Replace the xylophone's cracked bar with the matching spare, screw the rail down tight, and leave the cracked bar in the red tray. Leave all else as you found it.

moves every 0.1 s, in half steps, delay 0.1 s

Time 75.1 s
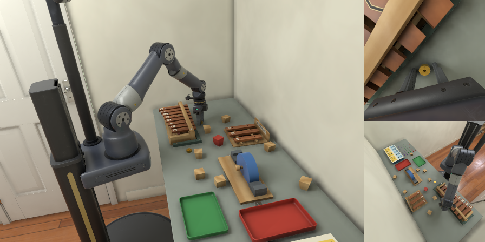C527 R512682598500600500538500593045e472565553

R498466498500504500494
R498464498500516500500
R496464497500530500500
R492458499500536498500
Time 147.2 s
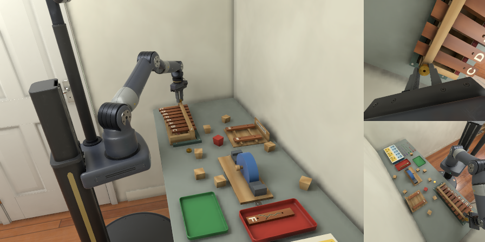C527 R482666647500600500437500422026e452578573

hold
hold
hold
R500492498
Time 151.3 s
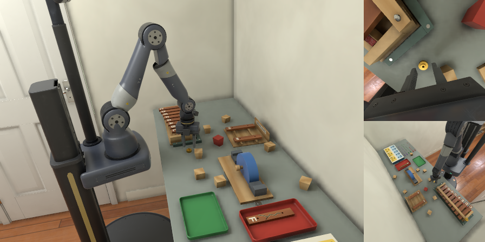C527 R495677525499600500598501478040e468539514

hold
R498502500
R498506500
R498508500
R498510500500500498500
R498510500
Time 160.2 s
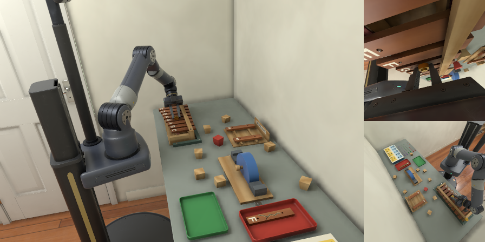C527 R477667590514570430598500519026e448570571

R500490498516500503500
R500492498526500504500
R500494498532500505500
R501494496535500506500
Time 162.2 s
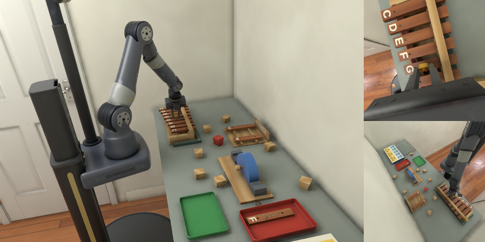C527 R477664590493593536598500519026e452538534

R500500500533500508500
R498500502534498506500
R498498502534500504500
R500500500528500505500
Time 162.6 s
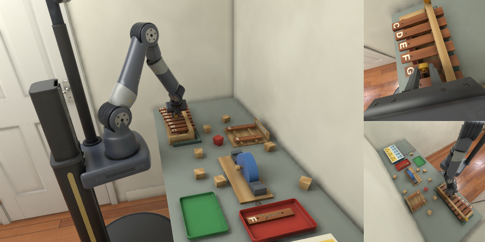C527 R477665590488581558598501519026e459540532

R502502500520500503500
R500506500
R500508500504500501500
R500506500
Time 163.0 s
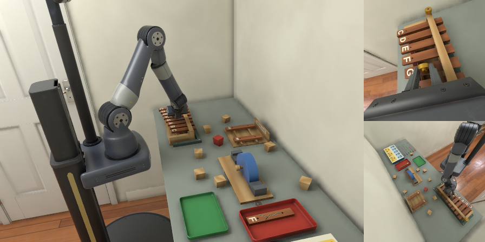C527 R477666590486571569598500519026e465544532

hold
hold
R498498498
hold
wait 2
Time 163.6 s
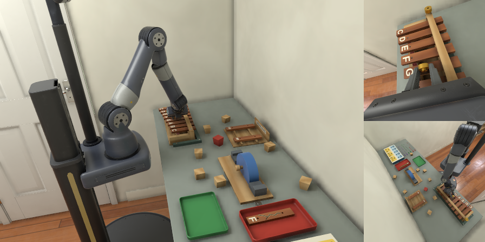C527 R477667590486571569598500519026e466545533

hold
R498502500
R500504500
R500504498
R498504498
R498504498
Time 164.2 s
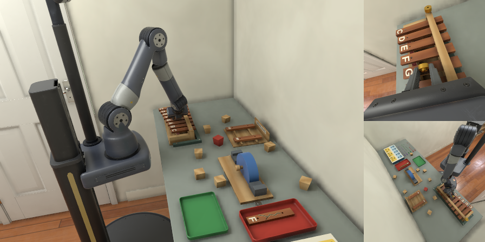C527 R477668591486571569598500519026e466546533

R498498498
hold
hold
hold
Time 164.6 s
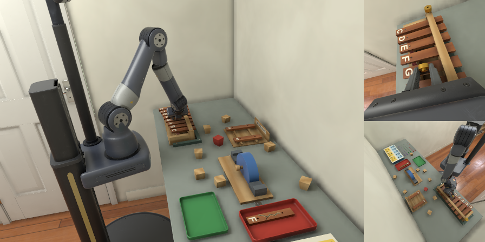C527 R477668590486571569598500519026e466546533

hold
hold
R500500498500500500514
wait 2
R498498498
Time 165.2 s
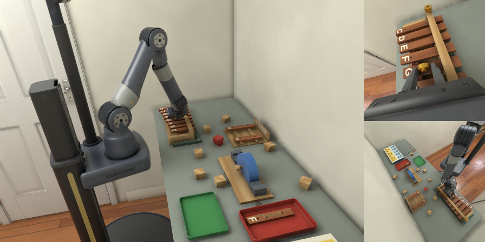C527 R477668590486571569598500519040e466546534

hold
R498494500492500497500
R498490500485500495500
R498486500474500496500
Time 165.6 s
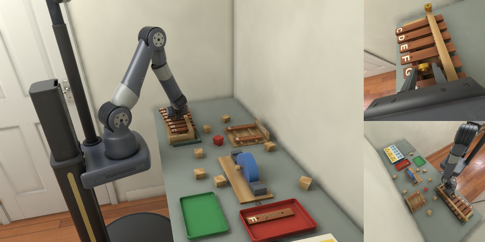C527 R477667591487574567598500519040e465545533

R500488498468500495500
R502490498466500494500
R500492498466500494500
R500492500467500492500
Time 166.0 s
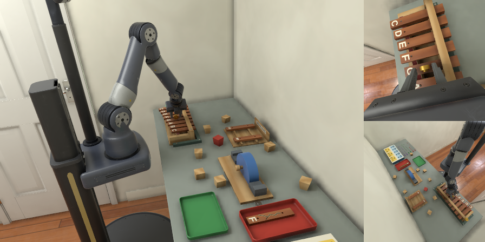C527 R477665591490587548598501519040e456540533

R500492500467500492500
R500494498465500494500
R501494496465500494500
R501496496466502494500
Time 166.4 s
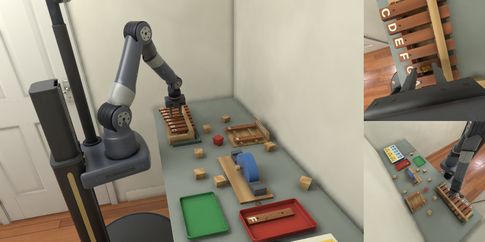C527 R477663591495597524598500520040e450539536

R503496496465502492500
R503496496465500492500
R500496498467500492500
R500496498466500494500
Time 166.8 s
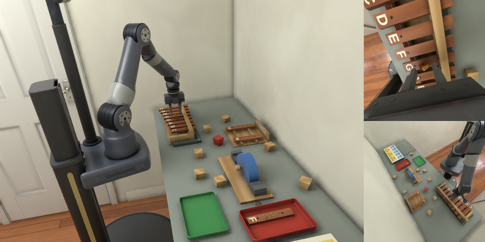C527 R477663591500600498598500519040e448541542

R500496498466500494500
R500496498467500492500
R500496498467500492500
R500498498466500494500
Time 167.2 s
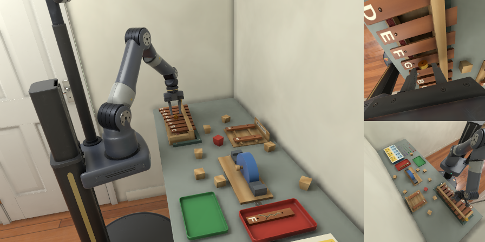C527 R477662591506596473598500519040e447546550

R500498498466500494500
R498498498466500494500
R498500498467500492500
R500502498467500492500
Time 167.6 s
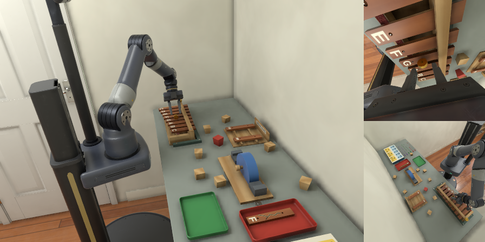C527 R477662591510586450598500519040e447555560

R500502498466500494500
R498504498474500496500
R498506498482500497500
hold
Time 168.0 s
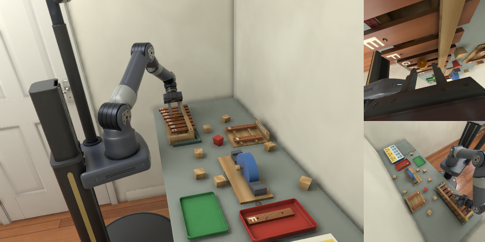C527 R477663591513572432598500519040e447566568

hold
hold
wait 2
R498502498
R498506498
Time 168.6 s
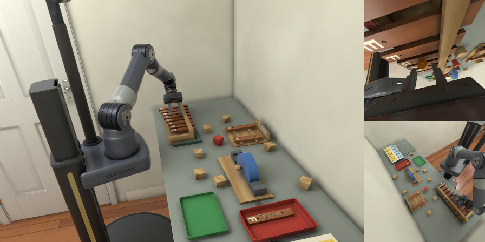C527 R477663591513571431598500519040e447568570

R496508497
R496510497
R498510498
R500510498
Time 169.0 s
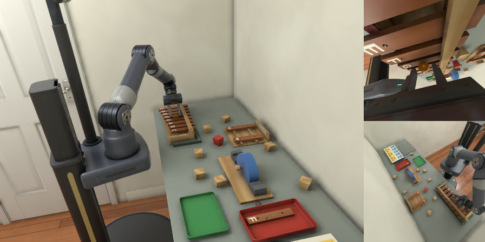C527 R476666591513571431598500519040e447569571

R500508498
R498506498
hold
hold
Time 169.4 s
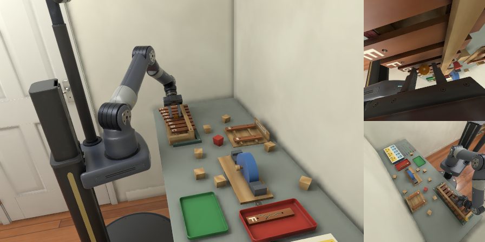C527 R476667591513571431598500519040e447570571

R500498498500500500479
hold
hold
hold
hold
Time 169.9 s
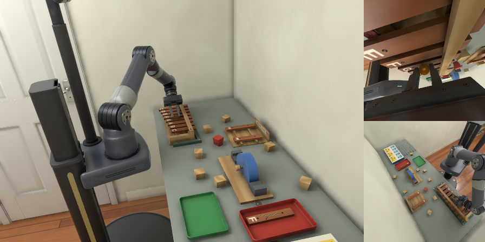C527 R477667591513571431598500519027e447570571

hold
hold
R499500496500500500504
hold
hold
R500500498
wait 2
R500492498
R500486498
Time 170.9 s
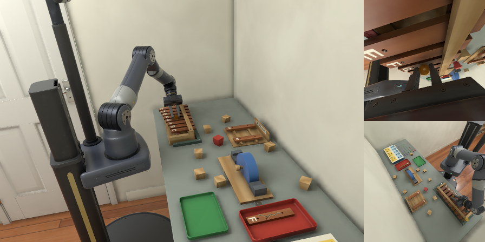C527 R477667591513571430598500519026e447571571

R498484498508500501500
R498490498516500503500
R500492498526500504500
R500494500532500505500
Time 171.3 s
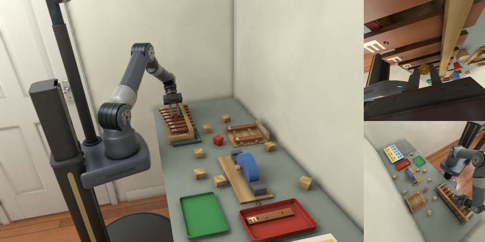C527 R476665591512576437598500519026e447566569

R500496500534500506500
R500496500534500506500
R498496500535500506500
R498496498535500506500
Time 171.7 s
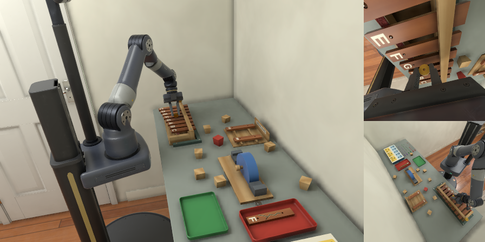C527 R477664591508590458598500519026e447555560

R500496498534500506500
R500498500533500508500
R498498500533500508500
R498498498534500506500
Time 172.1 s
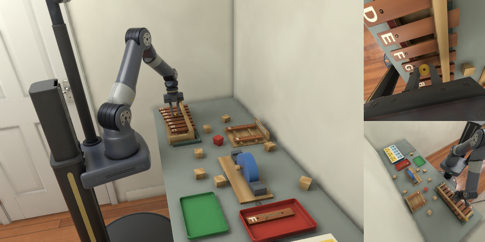C527 R477664592503598483598500519026e447547550

R500498500534500506500
R500498500533500508500
R498498498533500508500
R498498498535500506500
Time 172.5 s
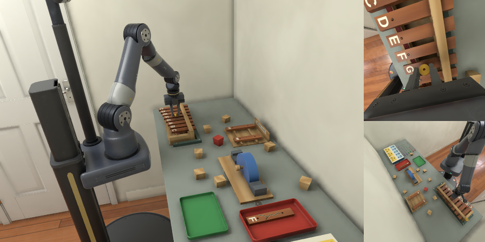C527 R477664592498600508598500519026e448541542

R500498500535500506500
R500498500533500508500
R498500498533500508500
R498500498535500506500
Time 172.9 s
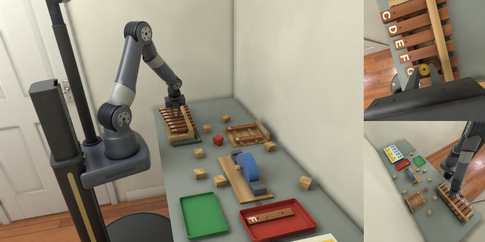C527 R477664592493594533598500519026e451539536

R500500498535500506500
R500500500534500506500
R500500502534498506500
R498500502534498506500
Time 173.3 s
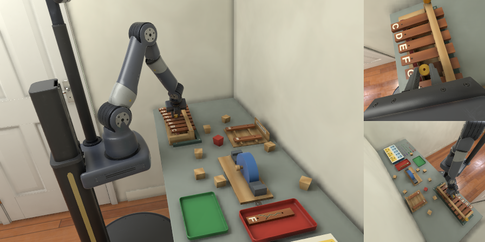C527 R477664592489583555598500519026e456540533

R500500500528500505500
R502502500520500503500
R500506498510500502500
R498508498
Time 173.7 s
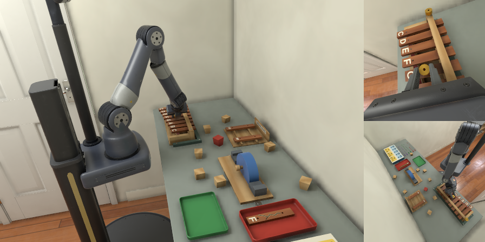C527 R477665592487571569598500519026e463544533

R498506498
hold
hold
hold
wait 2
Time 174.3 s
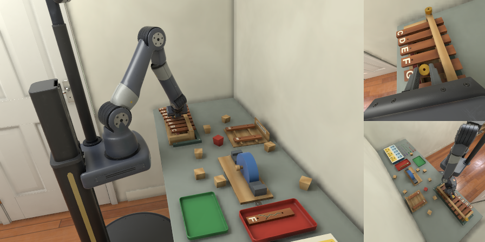C527 R477667592487571569598500519026e465545534

R500502498
R500504498
R500504500
R498504500
R498498498
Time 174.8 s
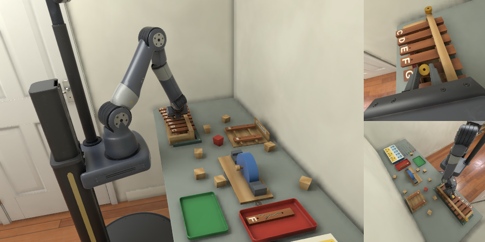C527 R477667592487571569598500519026e465545534

hold
hold
hold
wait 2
R500498498502500500514
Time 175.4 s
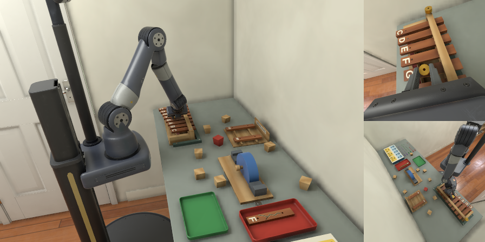C527 R477667592487571569598500519026e465545534

hold
hold
R498500500
R498498500498500500500
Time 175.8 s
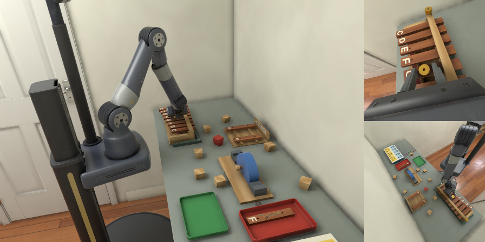C527 R477667592487570570598500519040e465545534

R498490498490500498500
R499484496482500497500
R498482498474500496500
R500484498468500495500
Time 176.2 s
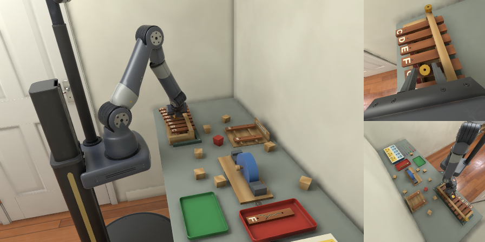C527 R477665592487575564598500519040e461543533

R500484498467500492500
R501486496467500492500
R501490496466500494500
R503492496466500494500
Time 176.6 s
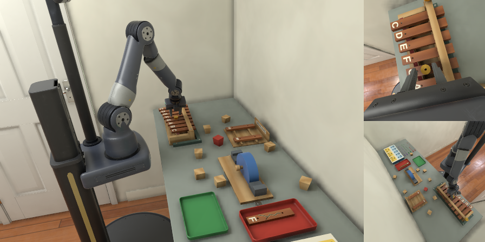C527 R477662592491589545598500519040e453538533

R503494496467500492500
R501496496465500492500
R501500494465502494500
R501502494466502494500
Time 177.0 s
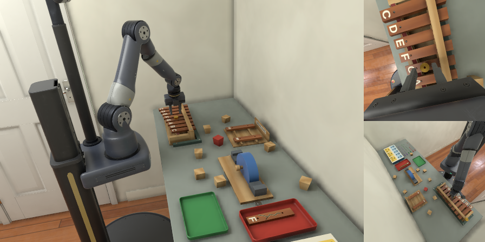C527 R477661592496598521598500520040e448538536

R501504496474500496500
R500506498483500495500
hold
R499502496498500500500
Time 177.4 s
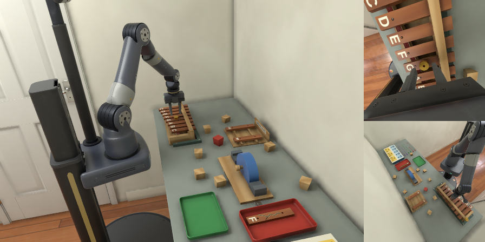C527 R477662592500600501598500519040e448541542

hold
hold
R500498498
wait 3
R498502498
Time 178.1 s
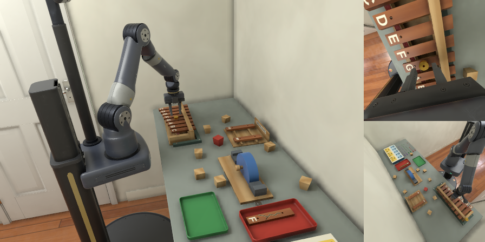C527 R477662591500600500598500519040e448541542

R498506498
R498510500
R498510500
R498510498
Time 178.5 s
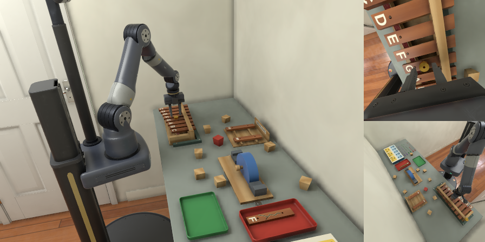C527 R477664592500600500598500519040e448542543

R498510498
R500510498
R500510498
R500510498
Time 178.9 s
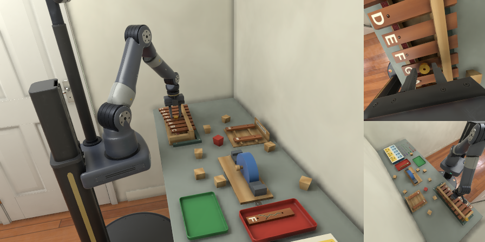C527 R477667592500600500598500519040e449543545

R498508498
R500506498
R500504498
hold
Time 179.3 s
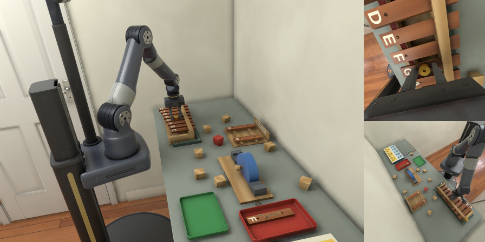C527 R477669592500600500598500519040e449544546

hold
R498498498500500500479
hold
hold
hold
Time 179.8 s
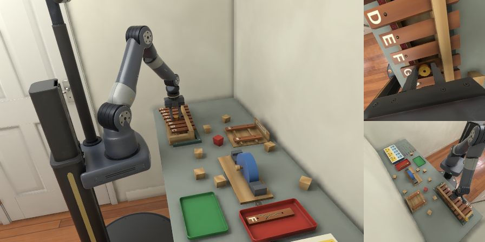C527 R477669592500600500598500519032e449544546

hold
hold
hold
R500498498500500500504
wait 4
R500492498
R500482498
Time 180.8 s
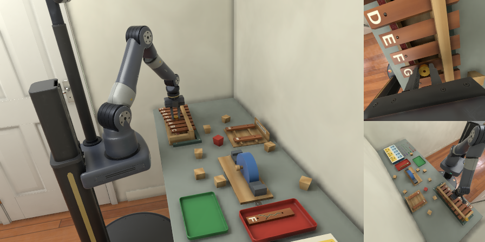C527 R477669592500600500598500519026e449544546

R501470496
R501462494500496500500
R510462479500484500500
R520468457500470500500
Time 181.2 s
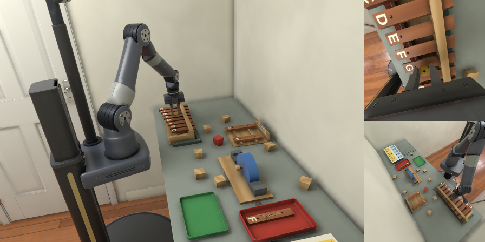C527 R477662591500600500598500522026e448541543

R532480432500462500500
R541490414500462500500
R547496407500462500500
R547498407500462500500
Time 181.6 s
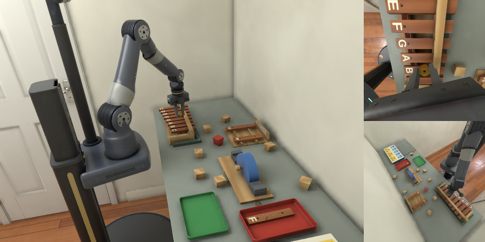C527 R485659575500600500588500547026e449537534

R547500407500460500500
R541502416498462500500
R532506434498462500500
R519512459500464500500
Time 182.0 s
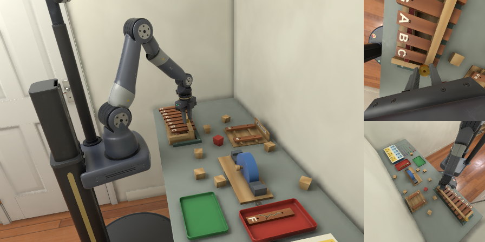C527 R495659557500600500571500571026e453534524

R510510479500478500500
R503504492500492500500
hold
hold
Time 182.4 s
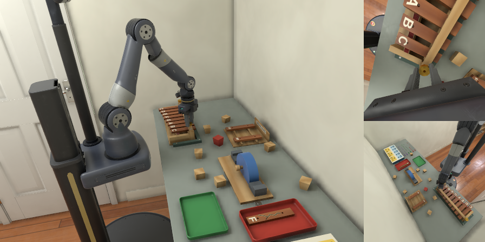C527 R497661553500600500560500580026e456535522

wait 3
R500502498
R503504494
R503506492
R503506492
R503508492
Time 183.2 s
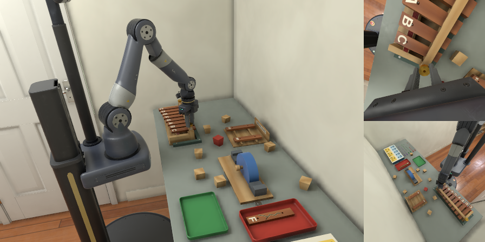C527 R497662552500600500560500580026e456535522

R503508492
R501508496
R500510498
R498510498
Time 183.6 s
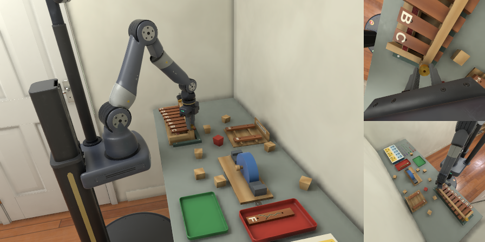C527 R498664551500600500560500580026e458536523

hold
hold
R498502498500544500500
R498502498500588500500
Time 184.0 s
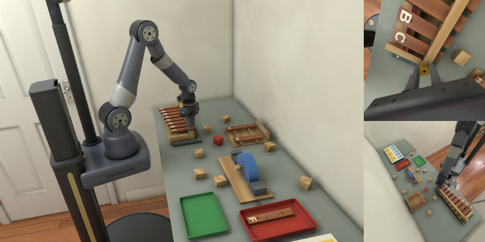C527 R498665551500600500560500580026e459537523

R498502498500604500500
R498502498498604500500
R498502498498608500500
R498502498500608500500
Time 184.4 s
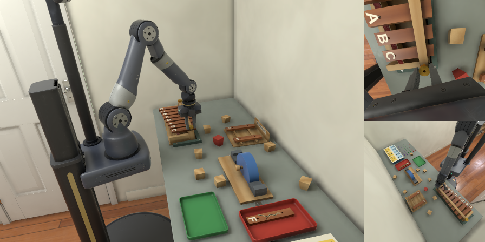C527 R498665551500600500598500522027e459537523

R498502498500606500500
R498502498500606500500
R498502498500606500500
R498502498498608500500
